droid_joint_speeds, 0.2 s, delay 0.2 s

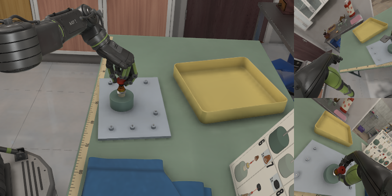R joints 117 54 -119 115 64 -76 92, 503 -274 107, 0 2 -100, 88 -47 -1, 20, tips 15 28 124, 24 63 126, 6 63 125, -10 42 56, -22 41 51. L joints 122 25 -80 105 88 -99 80, 426 36 320, 0 0 -100, -100 0 0, 96, tips 15 12 123, 21 -106 124, 4 -106 125, -13 -107 122, -28 -104 102. Torso joints 299. Base. Camera 242 -1106 674, 31 75 -59, 93 -36 4

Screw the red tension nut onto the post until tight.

[-0.18, -0.65, 0.02, -0.85, 0.83, -0.82, 1.55, 0.95, 0.000, 0.000, 0.000, 0.000, 0.000, 0.000, 0.000, 0.000, 0.000, 0.000, 0.000, 0.000, 0.000, 0.000, 0.000, 0.00, 0.00, 0.00, 0.00, 0.00, 0.00, 0.00, 0.00, 0.000, 0.000, 0.000, 0.000, 0.000, 0.000, 0.000, 0.000, 0.000, 0.000, 0.000, 0.000, 0.000, 0.000, 0.000, 0.002, 0.000, 0.000, 0.00]
